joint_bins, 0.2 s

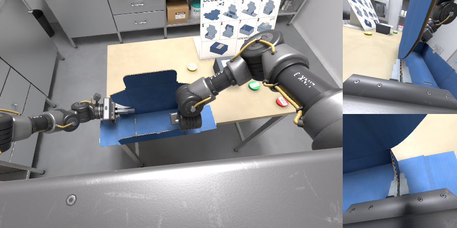R joints 71 7 -124 103 -58 -56 0, 454 -81 879, 50 4 -86, 7 -100 0, 3. L joints 50 35 -111 64 21 51 -122, 493 136 906, 6 -98 -17, -100 -6 1, 3. Torso joints 904. Base. Head -6 63. Camera 112 -6 1579, 45 -4 -89, -10 -100 0

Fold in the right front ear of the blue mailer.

128 128 128 128 128 128 128 0 128 129 128 129 128 128 128 69 128 128 128 128 128 128
